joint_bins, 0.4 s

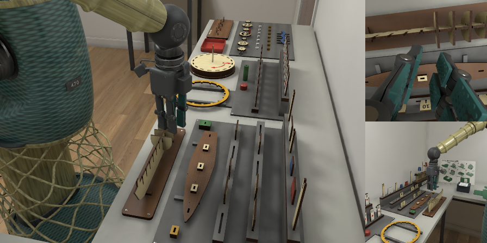R joints 145 24 43 121 -49 -56 68, 584 -50 134, 0 1 -100, 9 100 1, 22. Torso joints 486. Base. Camera 959 -615 591, -43 71 -56, 86 51 -1

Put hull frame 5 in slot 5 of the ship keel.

127 112 102 95 151 133 198 50 128 128 128 128
